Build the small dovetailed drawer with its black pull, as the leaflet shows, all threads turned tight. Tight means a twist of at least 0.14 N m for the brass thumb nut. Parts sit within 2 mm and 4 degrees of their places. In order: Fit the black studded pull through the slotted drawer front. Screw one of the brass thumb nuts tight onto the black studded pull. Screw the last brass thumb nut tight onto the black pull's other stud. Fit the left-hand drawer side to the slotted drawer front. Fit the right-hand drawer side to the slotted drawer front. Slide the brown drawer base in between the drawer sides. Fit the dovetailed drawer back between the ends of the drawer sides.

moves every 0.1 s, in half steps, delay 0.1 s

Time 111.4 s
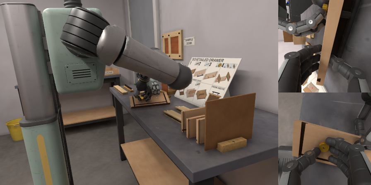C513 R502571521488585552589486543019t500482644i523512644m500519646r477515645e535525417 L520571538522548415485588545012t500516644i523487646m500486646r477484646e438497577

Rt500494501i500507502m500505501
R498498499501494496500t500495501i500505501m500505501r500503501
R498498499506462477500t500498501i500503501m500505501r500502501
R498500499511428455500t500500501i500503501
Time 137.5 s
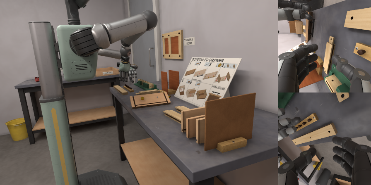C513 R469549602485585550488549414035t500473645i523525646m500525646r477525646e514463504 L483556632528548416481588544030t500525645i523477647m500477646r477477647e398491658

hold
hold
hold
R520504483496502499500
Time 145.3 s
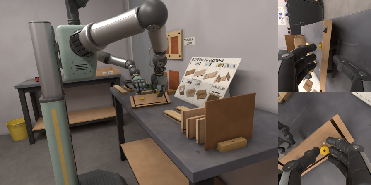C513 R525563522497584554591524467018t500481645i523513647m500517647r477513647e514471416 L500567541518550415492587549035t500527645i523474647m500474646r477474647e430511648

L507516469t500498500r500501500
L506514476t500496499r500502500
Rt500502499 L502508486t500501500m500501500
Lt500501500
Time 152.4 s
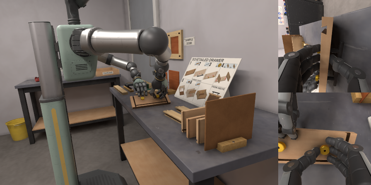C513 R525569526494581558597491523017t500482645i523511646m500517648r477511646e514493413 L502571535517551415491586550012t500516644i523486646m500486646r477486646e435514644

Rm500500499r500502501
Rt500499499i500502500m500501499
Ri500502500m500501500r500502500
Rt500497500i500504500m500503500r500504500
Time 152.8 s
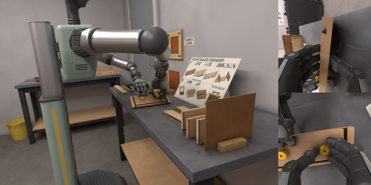C513 R525569526494582557599498513020t500480645i523512646m500518647r477512646e514493414 L502571535517551415491586550012t500516644i523486646m500486646r477486646e435514644

Rt500494500i500508500m500505500r500508500
Rm500503500
Rt500498500i500506501
Rr500503501
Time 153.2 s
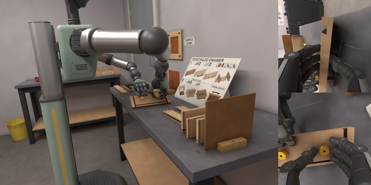C513 R525569526494582558599498514028t500476645i523519646m500522647r477519646e514493414 L502571535517551415491586550012t500516644i523486646m500486646r477486646e435514644

R499500501497496503500
R499500501496486504500t500501500i500501500
R499498501501456482500
R499498501509426454500
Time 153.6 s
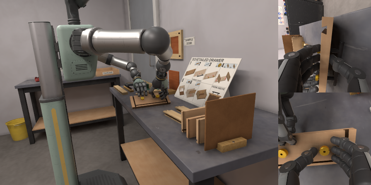C513 R525570526489582556598499522028t500476645i523521647m500522647r477521647e515493416 L502571535517551415491586550012t500516644i523486646m500486646r477486646e435514644

R497498500514412440500e506484505
R499498499514408437500
R499498499513408439500
R497498500513408439500
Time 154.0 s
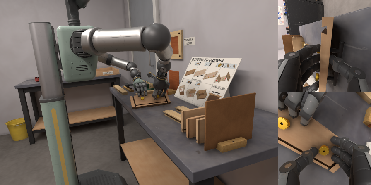C513 R525569526488582555554459573028t500476645i523522647m500522647r477521647e516490416 L502571535517551415491586550012t500516644i523486646m500486646r477486646e435514645

R497498500514410440500
R497498500513408439500e503486508
R499498499513408439500
R499498501513408439500
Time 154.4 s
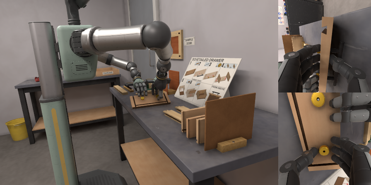C513 R525569527488583555476444579028t500476645i523522647m500522647r477521647e516488417 L502571535517551415491586550012t500516644i523486646m500486646r477486646e435514645

R497500500514408440500
R497498500514408440500e504486504
R499498499514408437500
R497498500514410437500
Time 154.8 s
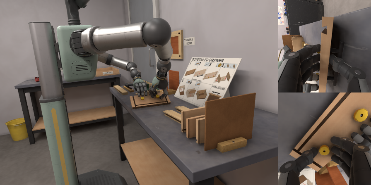C513 R525570526488583555412465533028t500476645i523522647m500522647r477521647e517486418 L502571535517550415491586550012t500516644i523486646m500486646r477486646e435514645

R497498500513408439500
R499498499513408439500e505482507
R499498499514408440500
R497498500514408440500
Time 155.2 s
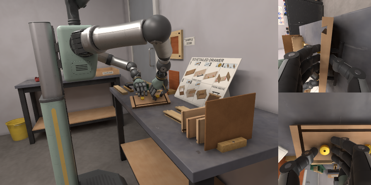C513 R525569526489583555407510466028t500476645i523522647m500522647r477521647e517483418 L502571535517551415491586550012t500516644i523486646m500486646r477486646e435514645

R496500499513408439500
R499498499514408437500e502488507
R499500499515408438500
R499498499515408438500
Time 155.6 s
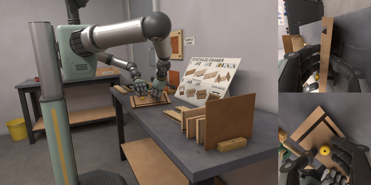C513 R525570526489583555462548421028t500476645i523522647m500522647r477521647e517481419 L502571535517550415491586550012t500516644i523486646m500486646r477486646e435514644

R500498500513408439500e505482510
R497498500513408439500 Lt500479491m500513495
R499498501513408439500
R497500500513408439500
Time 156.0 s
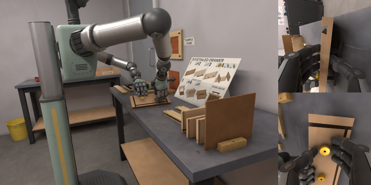C513 R525570526488583555543554428028t500476645i523522647m500522647r477521647e518478420 L502571535517550415491586550012t500516644i523486646m500486646r477486646e435514644

R499498499515408438500e502482510 Lt500479491
R499498499514414443500 Lt500480491
R500498500508446464500 Li500510496m500512495
R499498501502480486500 Lr500512495
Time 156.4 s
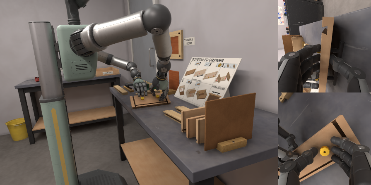C513 R525570526488582556593528477028t500476645i523522647m500522647r477521647e518474421 L502571535517551415491586550012t500516645i523486646m500486646r477486646e435514644

hold
hold
R497498497
R497498494t500502500i500498500m500497500r500497500
R497500494499502499500t500506500i500495500m500494500r500494500
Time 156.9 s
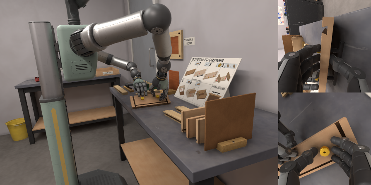C513 R525570526489583555595526481028t500476645i523522647m500522647r477521647e518474421 L502571535517551415491586550012t500516645i523486646m500486646r477486646e435514644

Ri500495500
R497498500t500506500i500495500m500495500r500496500
Rt500504499i500498499m500498499r500498499
Rt500508497i500497499m500496498r500496498
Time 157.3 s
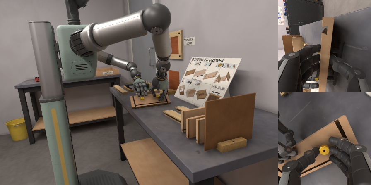C513 R525570526490583555595525480019t500481645i523517647m500517647r477516647e518474421 L502571535517551415491586550012t500516645i523486646m500486646r477486646e435514644

R499498501499506504500t500511495i500496498m500493497r500495498
R499498501496538526500t500509496m500494498 Lt500481492
R500498500491574549500t500510496i500497499m500493497
R499498499487590559500m500492497r500498499
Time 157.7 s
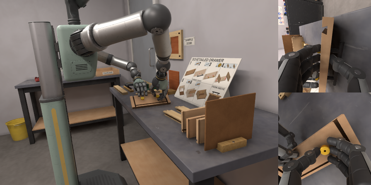C513 R525570526489583555589533468016t500483644i523513645m500517647r477512645e518475421 L502571535517551415491586550012t500516645i523486646m500486646r477486646e435514644

R499498499487592561500t500511496i500497499m500490497r500497499
R499498499487594561500e500510497
R499498499487594561500t500510496
R499498499486592560500
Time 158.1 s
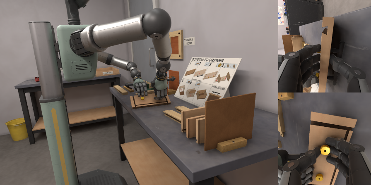C513 R525570526489583555528556422016t500484644i523510644m500518647r477509644e517478419 L502571535517551415491586550012t500516645i523486646m500486646r477486646e435514644

R499500499486592560500t500509497i500500501
R499500499489592560500t500508497r500500501e500508500
R499500499487594561500
R497500500487592561500t500507497i500501500m500491497r500501500
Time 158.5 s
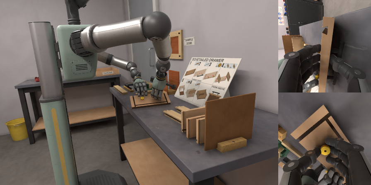C513 R525569526489583555448543426016t500484644i523510645m500518647r477509644e517481418 L502571535517551415491586550012t500516645i523486646m500486646r477486646e435514644

R497498500487592561500t500505498m500492498r500502500
R497498500487592561500i500502500m500493498
R497498500487594561500t500504499m500492498r500502501
R497498500486592560500t500506498i500501500m500491497r500500501e500508503
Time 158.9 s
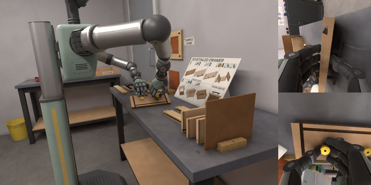C513 R525570526489583555402501479016t500483644i523511645m500518647r477510645e517484418 L502571535517551415491586550012t500516645i523486646m500486646r477486646e435513644

R497498500487592561500t500508497i500499500r500499500
R496498502487592561500t500508497
R497498500487594561500e501508501 Li500509497e500500500
R497498500487594561500t500507498
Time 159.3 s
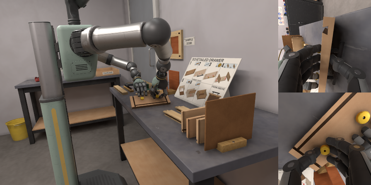C513 R525570526489583555421459546016t500483645i523511645m500517647r477510645e516486417 L502571535517551415491586550012t500516645i523486646m500486646r477486646e435514644

R497498500487592561500i500501500m500492498
R499498501487592561500t500506498r500501500
R499498501487592561500e503508503
R497498500486592560500t500505499m500493498
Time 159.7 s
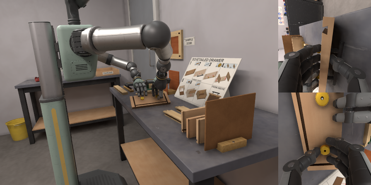C513 R525570526489583555492444583016t500483645i523511645m500517647r477510645e516489417 L502571535517551415491586550012t500516645i523486646m500486646r477486646e435514644

R497496500486594560500 Li500509497
R497498500487594561500 Lt500481492
R497498500489592560500t500505498i500501501e499506499
R497498500489592560500t500504499m500494499r500501501 Lm500511495r500511495
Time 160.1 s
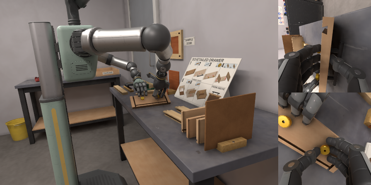C513 R525570526489583555569467565017t500483645i523512645m500517647r477511645e516491416 L502571535517551415491586550012t500516645i523486646m500486646r477487646e435514645

R497498500487586556500t500503499i500502501r500502501
R499498499492554536500t500502499m500495498
R500498500496520513500t500501499
R500498500500504503500i500501500m500496498r500502500
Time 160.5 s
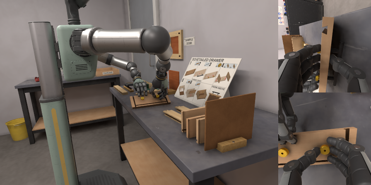C513 R525570526489583555599502516017t500482645i523513646m500517648r477512646e515492416 L502571535517551415491586550013t500516645i523486646m500486646r477487646e435514644

Ri500501500
R497498500t500505499i500500499m500495499r500499500
Rt500508497i500498499m500494498r500497499
Rt500511496i500497499m500492498r500496499
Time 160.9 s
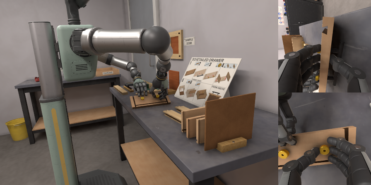C513 R525570526489583555599504514017t500482645i523514646m500517647r477513646e515493416 L502571535517551415491586550013t500516645i523486646m500486646r477487646e435514644

Rt500509496
R497496500t500508497r500499500
Rt500506498m500492497
Ri500500501m500493497r500501500
Rt500505499i500501501
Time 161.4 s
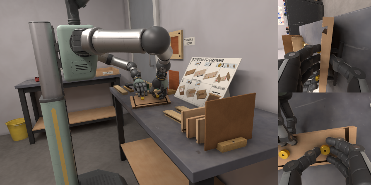C513 R525570526489583555599504514017t500483645i523512646m500517647r477511645e515493416 L502571535517551415491586550013t500516645i523486646m500486646r477487646e435514644

Rt500504499m500493498
Rt500502499m500497499
Rt500500499i500499499m500500501
Ri500500499m500501500
Rt500499500i500501500r500501500
Ri500502500m500501499
Rt500499500i500503500m500501500r500502500
Rt500495500i500506500m500505500r500506500
Rt500494500i500507501m500503500r500508501
